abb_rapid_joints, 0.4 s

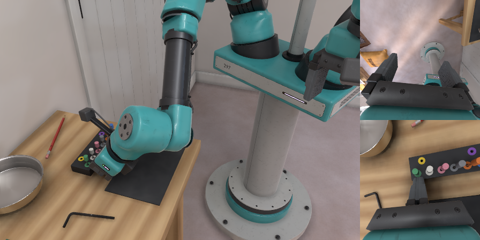R joints -24 74 69 -69 66 128, 792 2 21, 32 -56 -76, -87 -49 0, 0. L joints 1 19 98 -22 64 9, 572 387 293, 0 0 -100, 0 -100 0, 94. Camera 982 490 538, -53 -59 -61, -74 67 0
T_ROB_R: MoveAbsJ [-23.6,74.4,69.4,-68.8,65.8,128.3], vmax, fine, tool0;
T_ROB_R: g_MoveTo 0.0;
T_ROB_L: MoveAbsJ [0.8,19.3,98.3,-22.4,64.0,9.4], vmax, fine, tool0;
T_ROB_L: g_MoveTo 94.0;

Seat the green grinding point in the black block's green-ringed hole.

T_ROB_R: MoveAbsJ [-24.1,74.0,69.5,-68.0,66.1,127.9], vmax, fine, tool0;
T_ROB_R: g_MoveTo 40.0;
